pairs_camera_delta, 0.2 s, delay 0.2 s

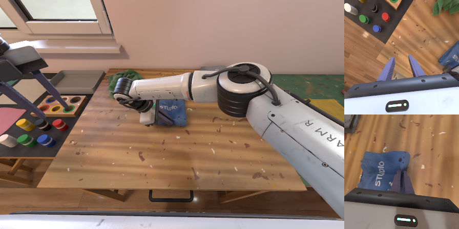R -13 30 574, 48 39 79, -1 90 -44, 8. L -359 -18 373, 0 64 77, 71 -54 45, 49. Base. Camera 1306, 0 -64 -77

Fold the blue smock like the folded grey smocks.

R: position x=+0 y=+1 z=+4 rotation rx=-0.4 ry=-0.5 rz=+0.1 grip=-4 | L: position x=+0 y=+0 z=+1 rotation rx=-0.1 ry=+0.0 rz=+0.0 | base forward=+0 left=+0 turn_left=+0.0
